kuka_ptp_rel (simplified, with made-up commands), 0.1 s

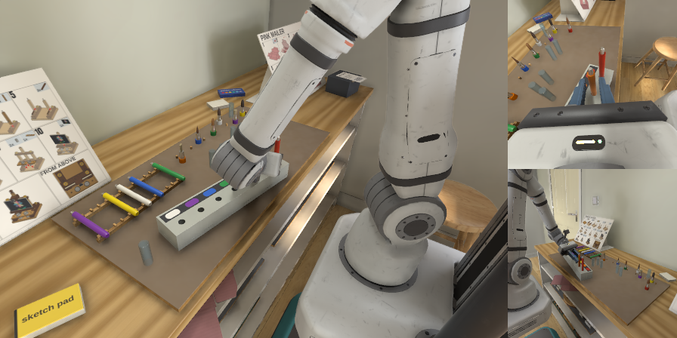R joints -30 9 143 -61 71 152, 373 -32 101, 20 -84 -50, -97 -23 0, 24. Torso joints 345. Base. Camera 111 499 502, 38 -71 -59, -86 -50 5

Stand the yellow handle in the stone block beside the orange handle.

PTP_REL {A1 0.96, A2 -3.47, A3 -1.20, A4 1.81, A5 -0.26, A6 -7.18}
